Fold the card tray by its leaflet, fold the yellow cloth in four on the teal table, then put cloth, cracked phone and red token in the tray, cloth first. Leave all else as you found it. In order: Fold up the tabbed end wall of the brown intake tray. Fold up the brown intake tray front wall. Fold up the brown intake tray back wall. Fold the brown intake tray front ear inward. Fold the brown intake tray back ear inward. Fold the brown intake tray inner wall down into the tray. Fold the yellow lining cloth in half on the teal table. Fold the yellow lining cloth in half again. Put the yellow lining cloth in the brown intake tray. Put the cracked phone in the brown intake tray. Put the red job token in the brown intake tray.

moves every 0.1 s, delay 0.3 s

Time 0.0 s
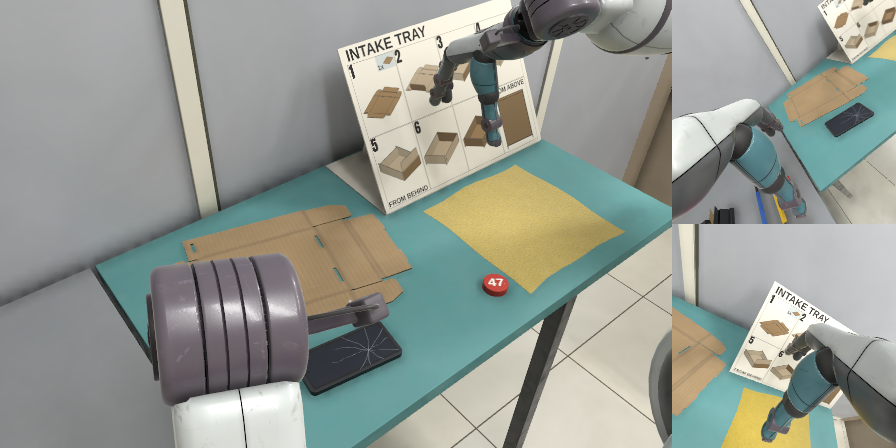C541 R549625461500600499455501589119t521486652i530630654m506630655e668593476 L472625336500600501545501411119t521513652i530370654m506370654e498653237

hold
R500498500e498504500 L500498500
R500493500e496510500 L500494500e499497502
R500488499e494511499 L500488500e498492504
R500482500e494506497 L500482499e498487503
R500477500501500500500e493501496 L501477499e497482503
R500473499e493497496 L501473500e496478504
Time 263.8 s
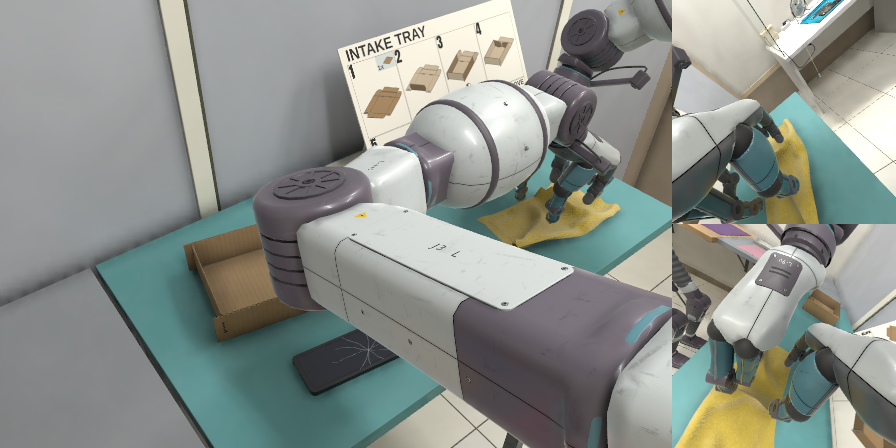C541 R587663467506599491415501448043t521514653i521602655m509554593e678536450 L600661451495599509414500448044t521486653i522398654m509445592e492599361

hold
L501500501
hold
hold
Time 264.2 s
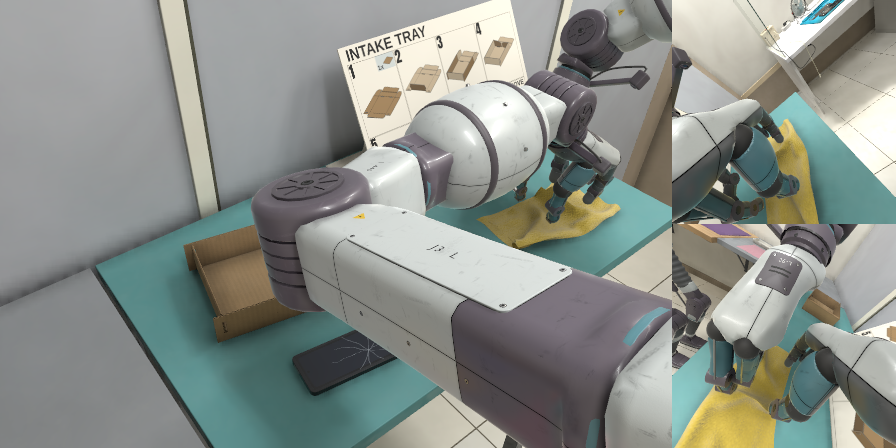C541 R587663467506599491415501448043t521514653i521602655m509554593e678536450 L600661451495599509414501448044t521486653i522398654m509445592e492599361

hold
R508504502 L500505500
R515509504 L500510500
R513516504 L501512500
R505520501 L501511500
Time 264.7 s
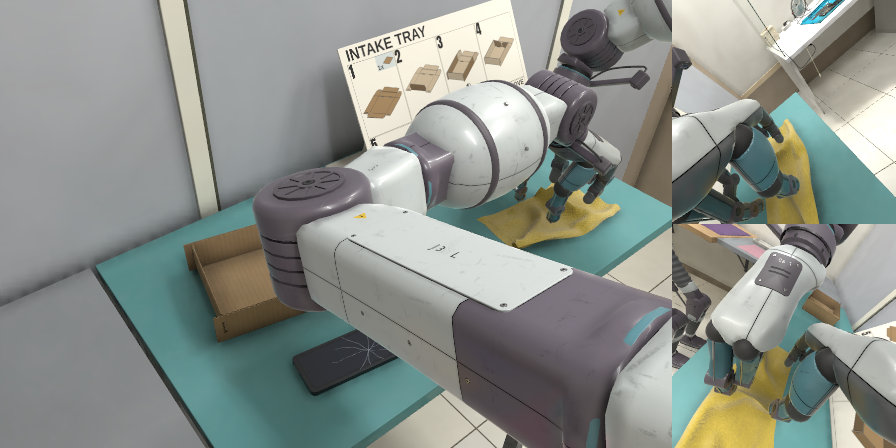C541 R586663467506599491415501448043t521514653i521602655m509554593e678536450 L601661451495599509414501448044t521486653i522398654m509445592e492599361

R496516496 L500512500
R490508493 L499513500
R491505493 L499512499
R495507496 L500511499e501503500
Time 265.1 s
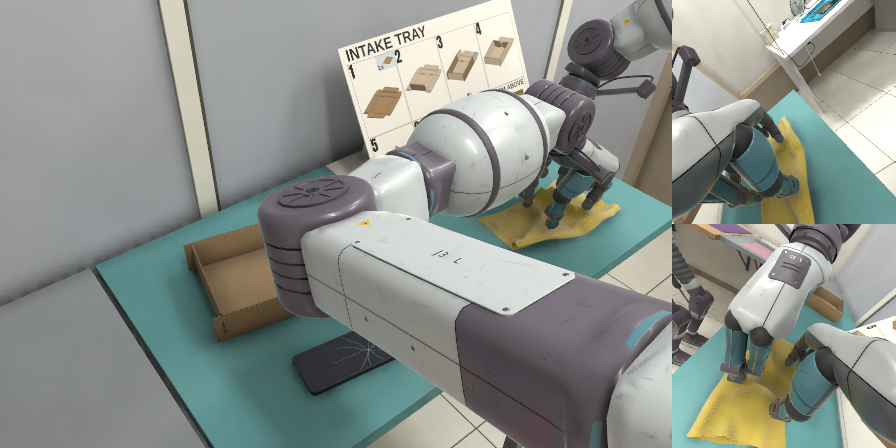C541 R591669468506599491415501447043t521514653i521602655m509554593e679539450 L601665451495599509414501448044t521486653i522398654m509445592e493602361

R498506498
hold
Ri500503500 Li500499500
hold
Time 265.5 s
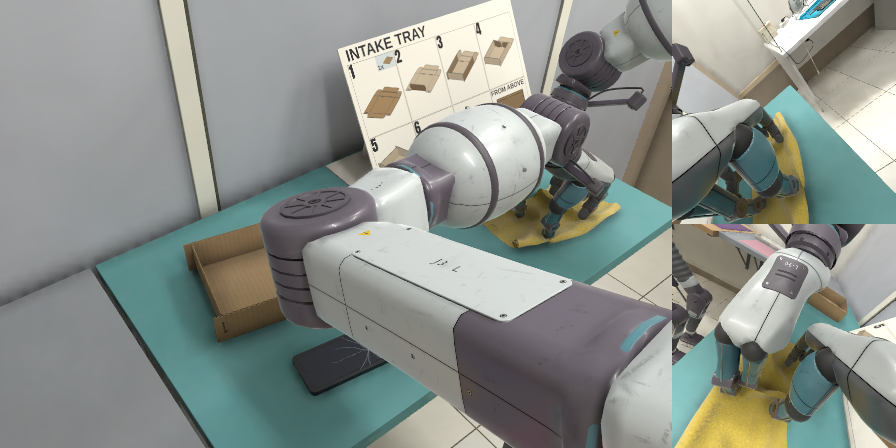C541 R587672465506599491415501447043t521514653i522601655m509554593e676540451 L600670451495599509414501448044t521486653i522398654m509445592e494604360

Li500498500
Ri500504500 L500504501
L500505501
Ri500504500 Lt501499500
Li500497501
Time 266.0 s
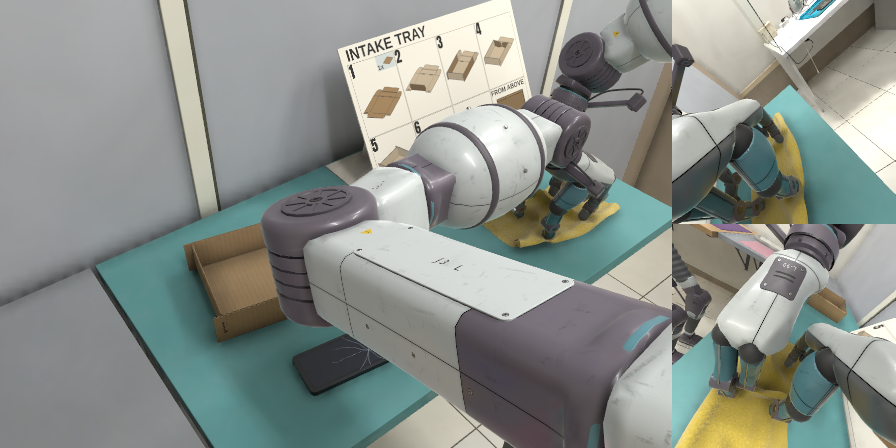C541 R587672465506599491415500448043t521514653i522601654m509554593e676541451 L601670451495599510414501448045t521487653i521399654m509445592e494604360

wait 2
Rt501504500i500497500 Lt501496500i500503500
Rt501506500i500495500 Lt500494500i500504500
hold
Rt500505500i500495500 Li500505500
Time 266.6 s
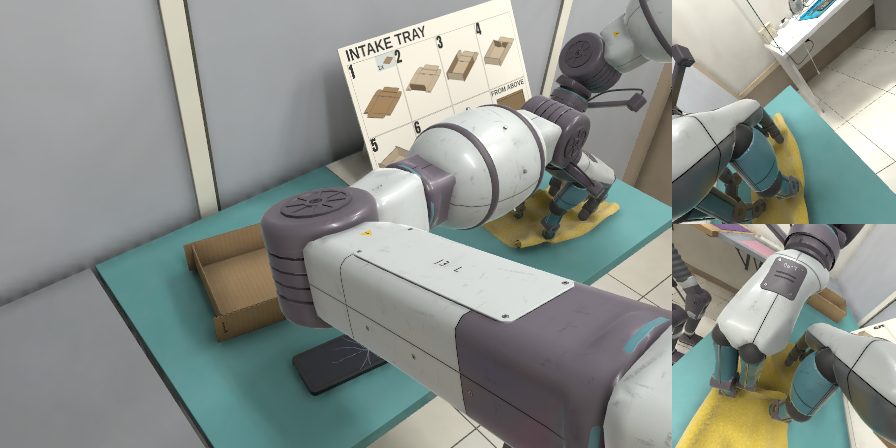C541 R587672465506599491415500448044t521514653i522602654m509554593e676541451 L601670451496599510414501448045t521487653i521399655m509445592e494604360

Rt500504500i500495500 Lt501495500
Rt500504500 Li501505500
Ri500495500 Lt501495500i501505500
Rt500503500i500495500
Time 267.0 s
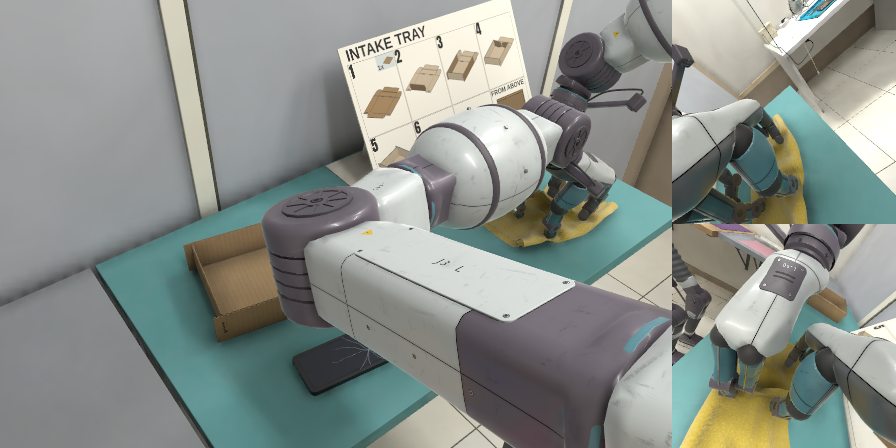C541 R587672465506599491415500448037t522519653i521599654m509554593e676541451 L601670451496599510414501448041t520484653i521401655m509445592e494604360

Rt500504500 Lt501496500
Ri501496500 Lt501496500i501505500
Rt500504500i501496500 Lt501496500i501506500
Rt500504500 Lt501496500
Ri500496500 Lt501496500
Rt500504500 Lt501496500i501506500
Rt500504500i500496500
Rt500504500 Lt501496500i501506500
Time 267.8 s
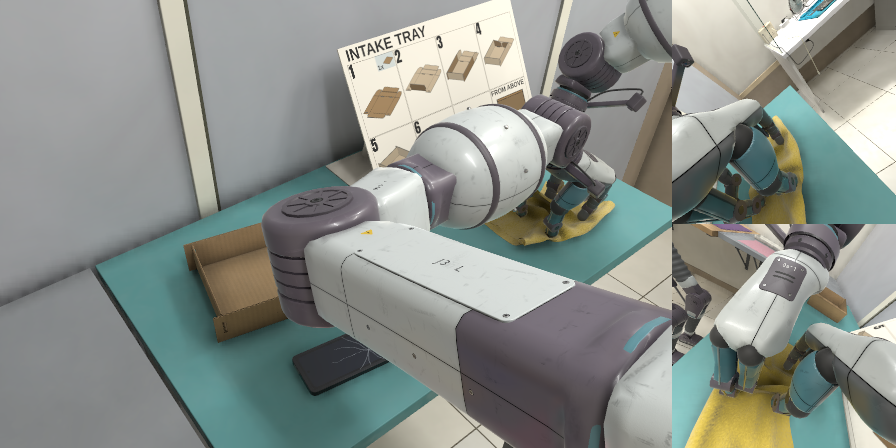C541 R587672465506599491415501448029t522525653i522594654m509554593e676541451 L601670451496599510414501448036t521480653i521403655m509445592e494604360

Rt500504500i501496501 Lt501496500i501506500
Rt500504500 Li501507500
Rt500504500i501496500 Lt501496500
Rt500504500i501494500 Lt500496500i501508499
Rt499504500i500494500 Lt500496500i501508499
Rt500505500i500495500 Lt500495500
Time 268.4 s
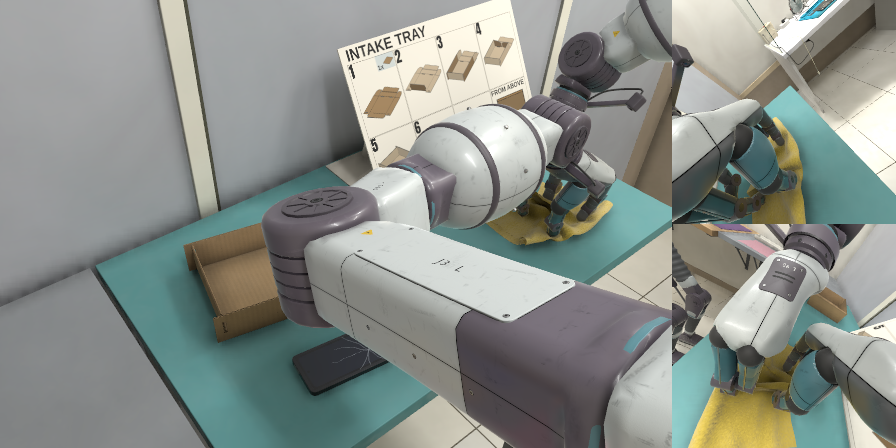C541 R587672465506599491415501448023t522529653i522590655m509554593e676541451 L601670451496599510414501448032t521477653i521405655m509445592e494604360

Rt500504500i501494500 Li501505500
Rt500504500i501494500 Lt501495500
Rt500505500i501494500 Lt501495500i501505500
Ri500494500 Lt501494500i501506500
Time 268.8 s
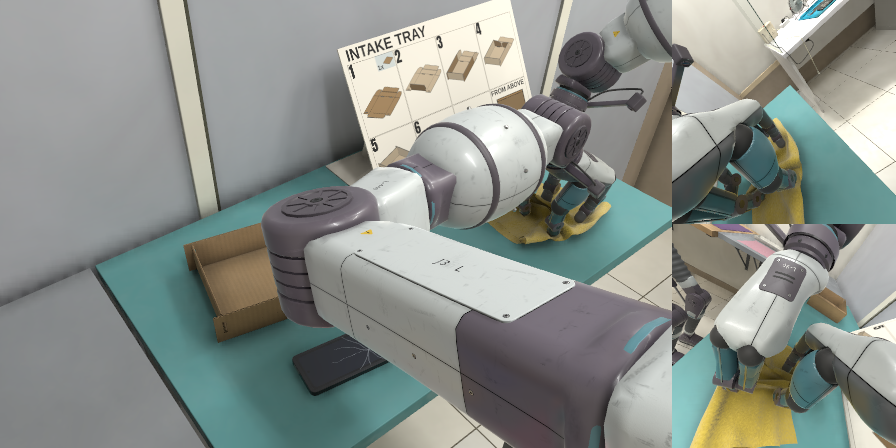C541 R587672465506599491415500448016t521534653i522586655m509554593e676541451 L601670451495599510414501448028t521476653i522411655m509445592e494604360

Rt499505500i500494500
Rt500505500i501493500 Lt501494500i501507500
Rt500506500i501493500 L498506500t500494500i501508500
Rt500506500i501493500 Lt500494499i501508499
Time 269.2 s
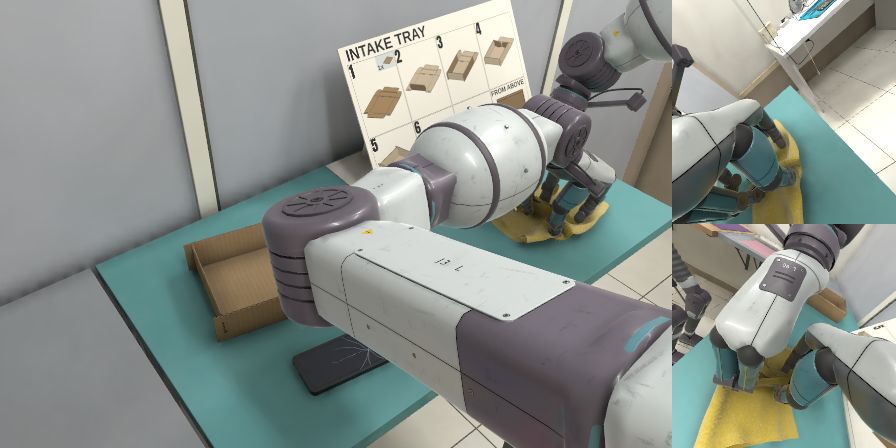C541 R587672465506599491415500448009t522538654i523580655m509554593e676541451 L601670451496599510414501448024t521472654i522412655m509445592e494604360

Rt500506499i501493499 Lt500495499i501510499
Rt500506499i501493499 Lt500495500i501510499
Rt500506499i501493499 Lt500497500
Rt499501500i500496500 Lt500497500i501510499
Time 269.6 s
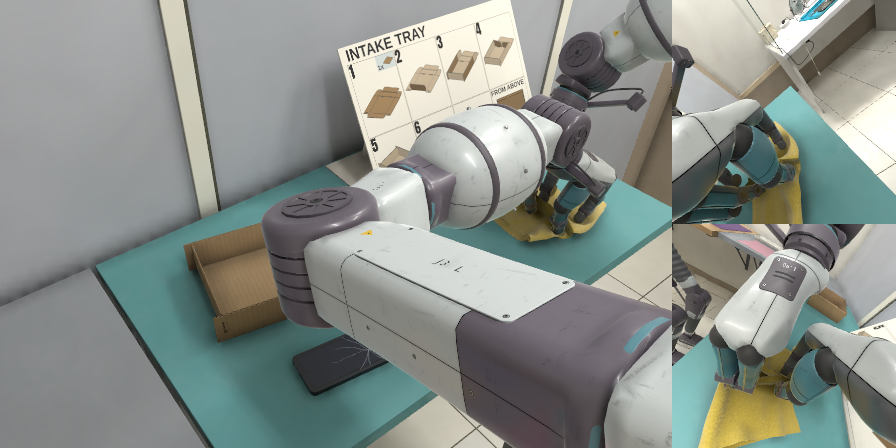C541 R587672465506599491415501448000t522544654i524573656m509554593e676541451 L601670452496599510414502448016t521466654i522415656m509445592e494604360

Rt500507498i501493498m500500499 Lt500496500i502510499
Rt501515495i502486495m500500496 Li502510499
Rt501520494i503481493 Lt500496500i502510499
Rt501519493m500500496 Lt500496500i502511499
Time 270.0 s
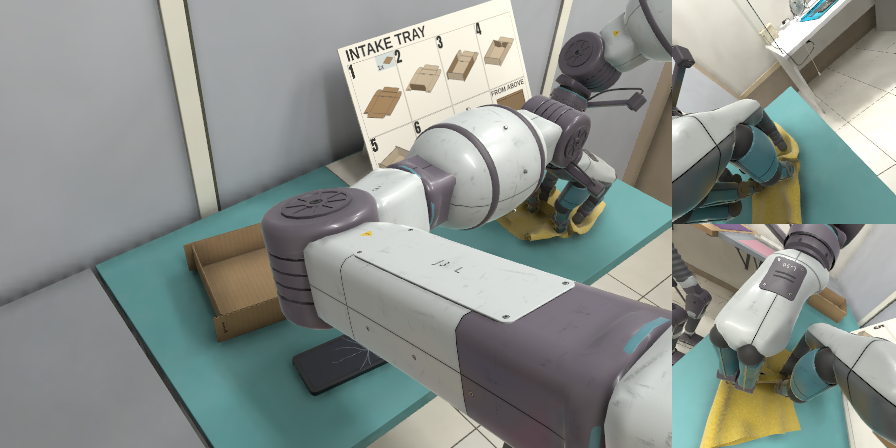C541 R587672465506599491415501448000t522546654i525569656m509554593e675541451 L601670452496599510414502448009t522461653i523419656m509445592e494604360

Rm500500496 Lt500496500i502511499
Rm500500496 Lt500496500i502512498
Rm500500496 Lt500496500i502513497
Rm500500496 Lt499495500
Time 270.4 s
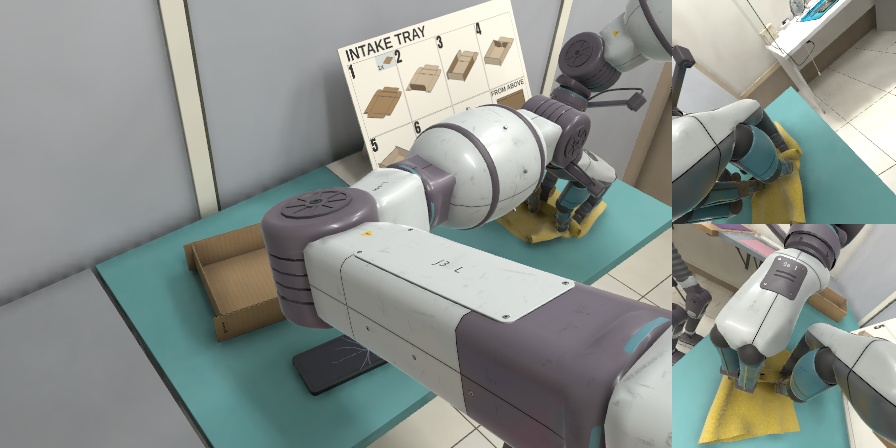C541 R587672465506599492415501448000t522547654i524568656m509554589e675540451 L601670452496599510414502448002t522457653i524424657m509445592e494604360

Rm500500496 Lt500494500
Rm500500496 Lt500497499i500506498
Rm500501497 Lt501490497i502514496m500500499
Rm500501498 Lt502484494i503520493m500501496
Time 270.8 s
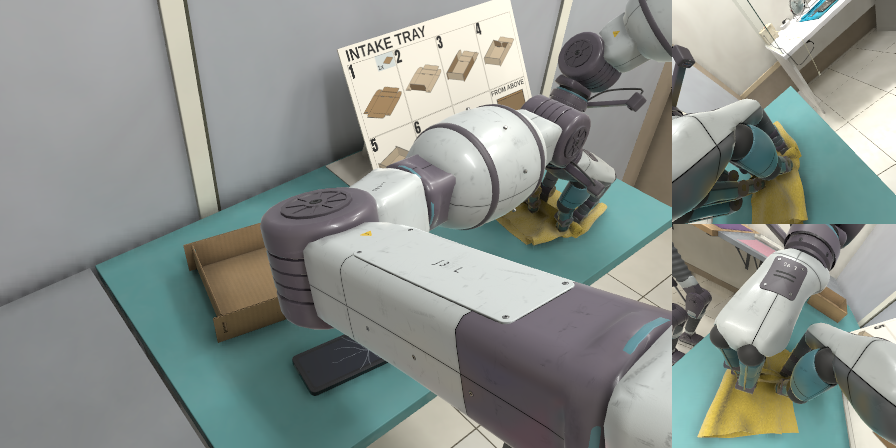C541 R587672465506599491415501448000t522547654i525568656m509555584e675541451 L601670452496599510414502448000t521455654i524430656m509445592e494604360

Lt502480493i504524492
Lm500500496
Lt503482494m500500496
Lm500500496
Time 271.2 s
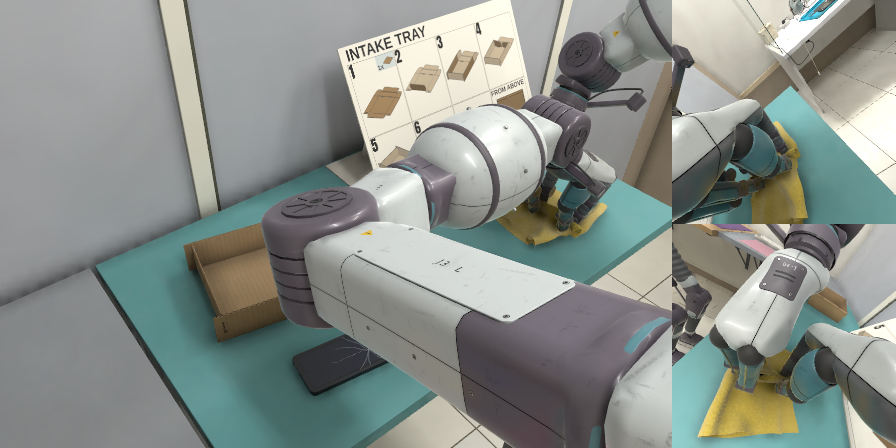C541 R587672465506599491415501448000t522547654i525568656m509555579e675541451 L601670451496599510414502448000t520452654i524432656m509445591e494604360

Lm500500496
Lm500500496
Lm500500496
Lm500500496
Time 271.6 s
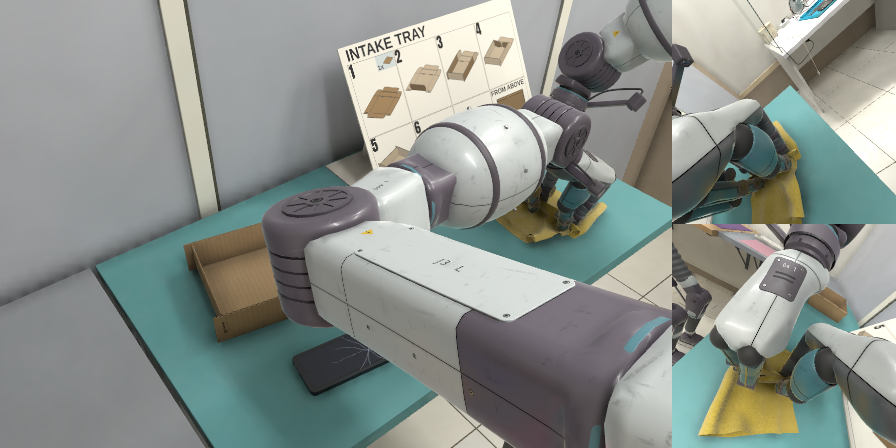C541 R587672465506599491415501448000t522547654i525568656m509556579e675541451 L601670451496599510414501448000t520453654i525434656m509446586e494604360

Lm500499497
hold
Lm500499499
hold
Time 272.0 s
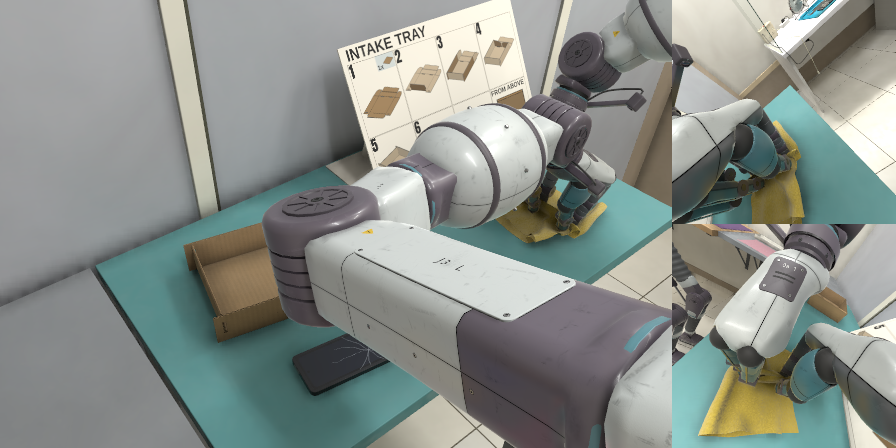C541 R587672465506599491415501448000t522547654i525568656m509556579e675541451 L601670451495599510414501448000t520453654i525434656m509446581e494604360

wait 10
Rt501514495i502487495m500500501 Lt503486495i503515494m500500501
Rt500492500i499510500m500499506 Lt501507500i499493501m500501506
Rt499466501i497533501m500500507 Lt502525501i497469501m500501511
Rt499459500i497538500m500498510 Lt501534500i496460500m500499509
Rt500459498i498537499m500500507 Lt501534499i497461498m499500508
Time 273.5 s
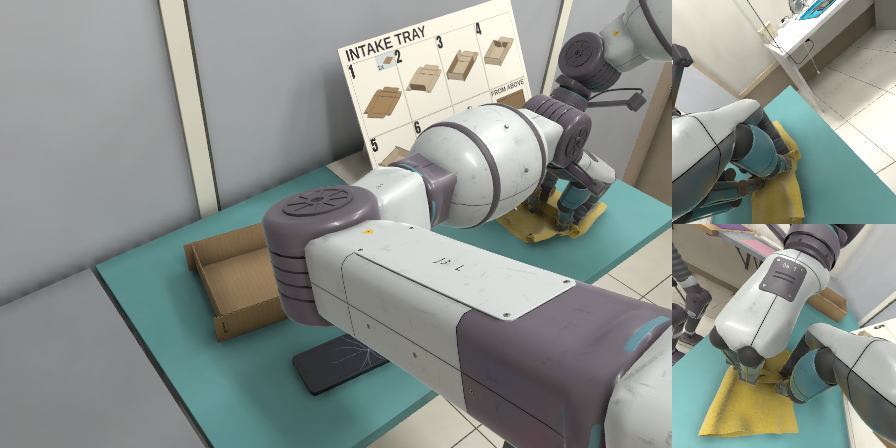C541 R587672465506599491415501448000t522546653i525568655m509555580e675541451 L601670451495599510414501448000t520453654i525434655m509445579e494604360

Rt501480498i499533496m500500506 Lt500518499i498467495
Rt500495499i499525495 Lt500506499i499477495m500501503
Rt500502500i499517496 Lt500502500i500491498
Rt501503500i500506498 Lt500501500i500505502
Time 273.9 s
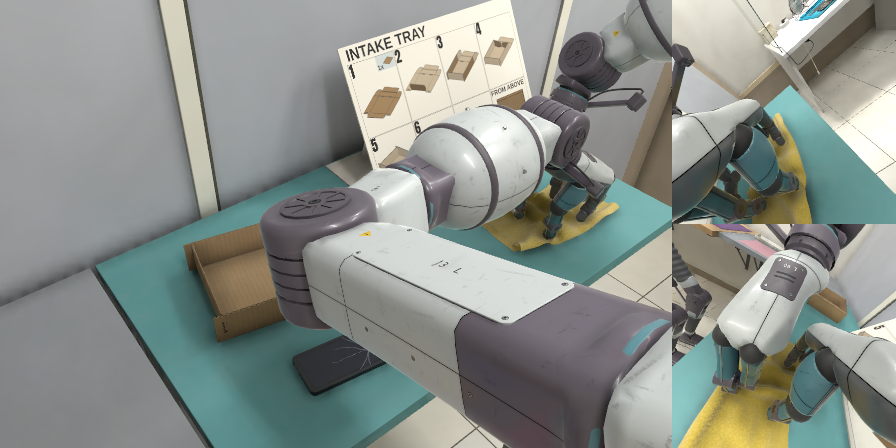C541 R587672465506599491415501448055t522504653i522605655m509554590e675541451 L601670451496599510414501448045t522487654i522400655m508445591e494604360

Rt499503500i500492502 Lt500501500i500510503
Ri500487504
Rt499503501i500488503 Li500505501
Ri500490502 Li501505501
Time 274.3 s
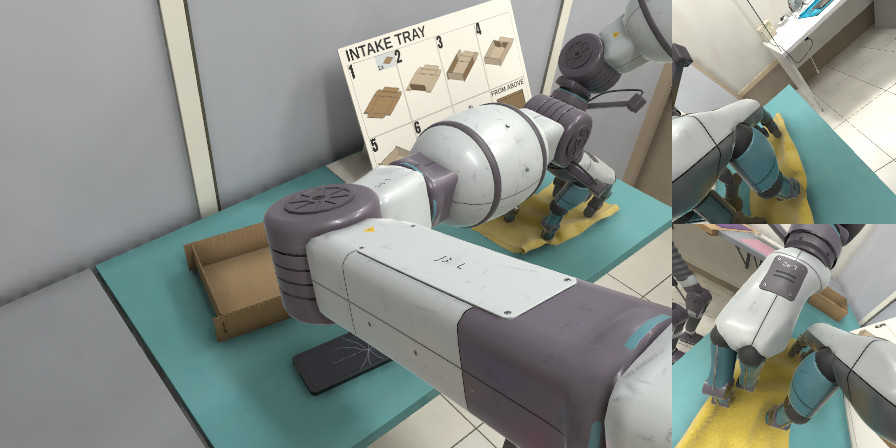C541 R587672465507599492415501448067t522503653i521625651m509554593e675541451 L601670451494599509414500448053t521490653i521388653m509446593e494604361

Rt500500501i501492501
Rt500499500i501492501 Li501505501
hold
Ri500494501
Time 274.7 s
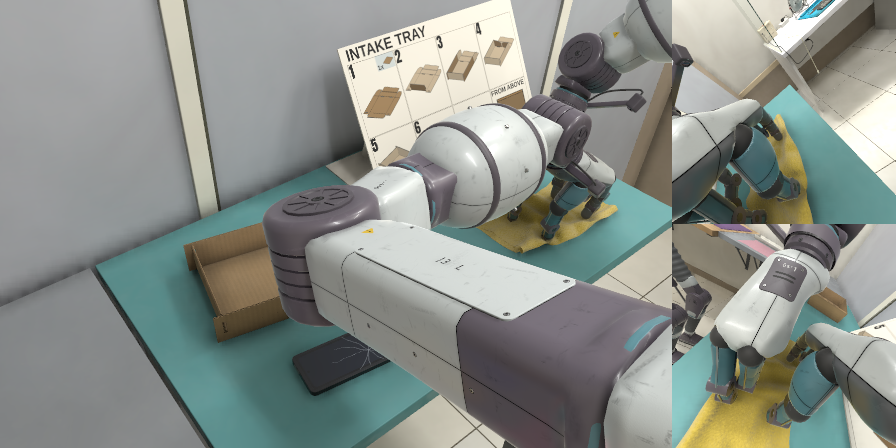C541 R587672465506599491415500448059t521505654i521615654m509554593e675541451 L601670451495599509414501448052t522490653i521392654m509446593e494604360

Lt500499500i501502500
Lt500495500i501504500m500500499
Lt500491500i501508500m500501496
Lt500489500i501509500
Ri501496501 Lt501492500i501507500m500500496
Lt500494500m500500496
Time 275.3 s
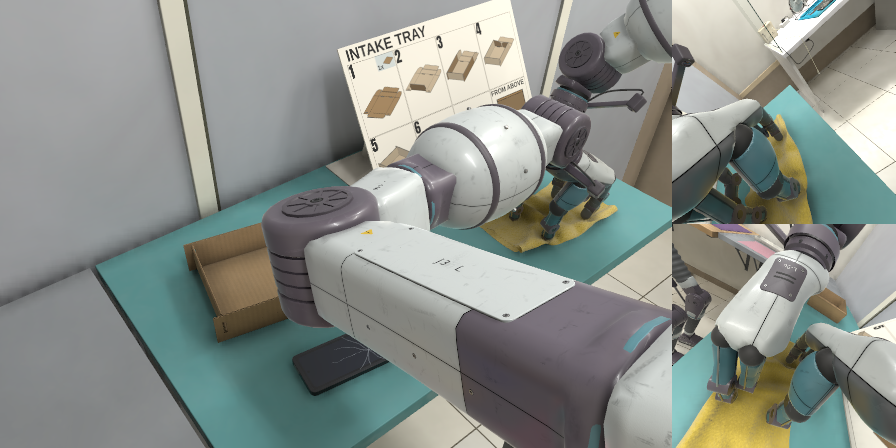C541 R587672465505599491415500448058t521504653i521611655m509554593e676541451 L601670451495599510414501448050t521490653i521393655m509446592e494604360

Lm500500496
Rt500502500i500497500 Lt500497500i500503500m500500497
Rt500507500i500493500m500500497 Li500502500m500499499
Rt500512500i501488500m500499496 Lt501498500m500499502
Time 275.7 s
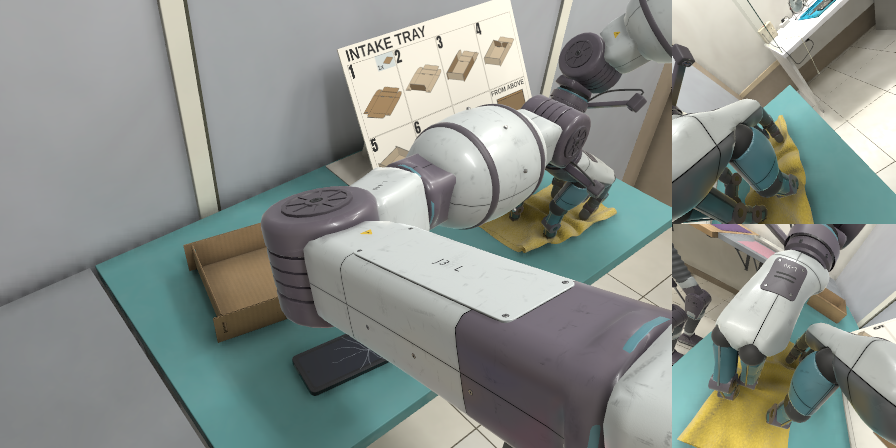C541 R587672465505599491415500448058t521504653i521611655m509554593e676541451 L601670451495599510414501448042t521484653i522397655m509446587e494604360

Rt500511500i501488500 Lt501499500m500500503
Ri501491500m500500496 Li500501500m500500503
Rt500504500i500494500m500500496 Lm500500503
Rm500500496
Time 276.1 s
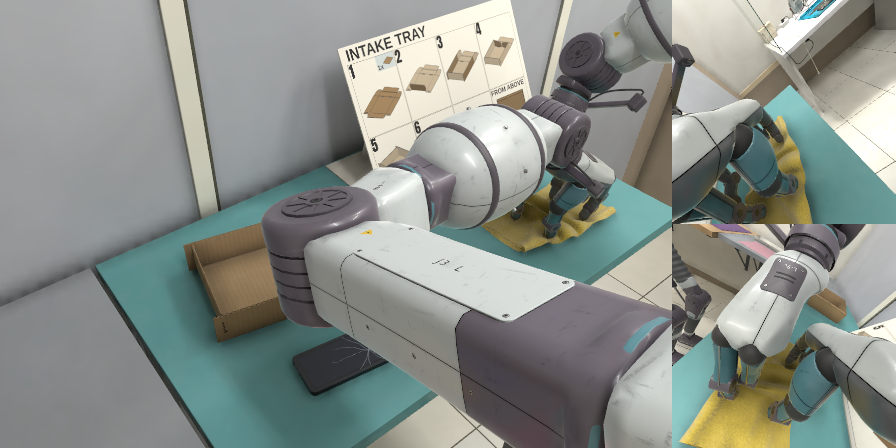C541 R587672465505599491415500448047t522512653i521606655m509554589e676541451 L601670451495599510414501448042t521483653i521397655m509446586e494604360

Rm500500496 Lm500500502
Rm500501498
Rt500500499i500497500m500501501 Lm500500501
Rm500500504 Lt501500500m500500501
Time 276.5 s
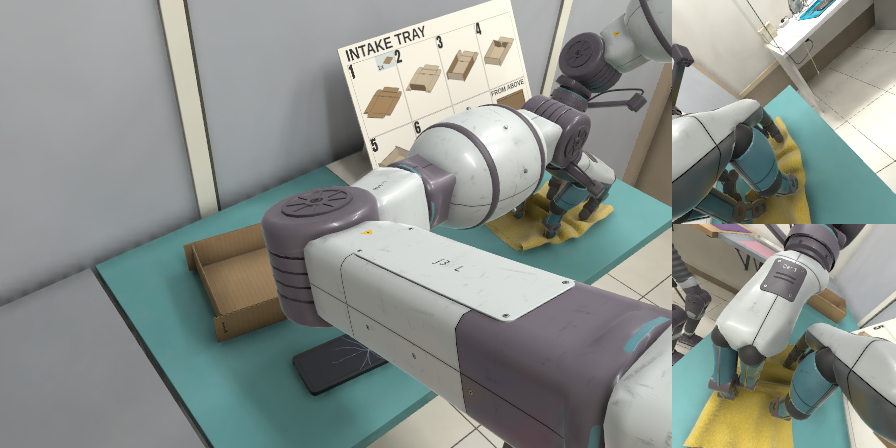C541 R587672465506599491415500448041t521517653i521602655m509554585e676541451 L601670451495599510414501448042t521483653i521397655m509446589e494604360

Rt500499500m500500504
Rm500500504
Ri500498500
Rm500500502
